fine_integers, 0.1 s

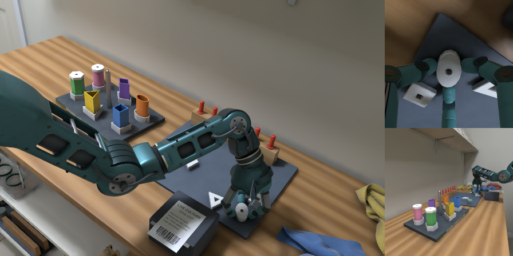R 503 -304 28, 0 0 -100, -4 100 0, 36, tips 0 -26 152, 23 13 152, -23 13 152. Base. Camera -79 -485 711, 68 41 -61, 58 -81 10
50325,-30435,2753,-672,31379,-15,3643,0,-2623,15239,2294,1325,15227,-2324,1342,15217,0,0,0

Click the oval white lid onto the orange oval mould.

50383,-30227,3242,-671,31384,-10,1935,0,-1788,14911,1302,729,14810,-1330,845,14786,6,0,-4
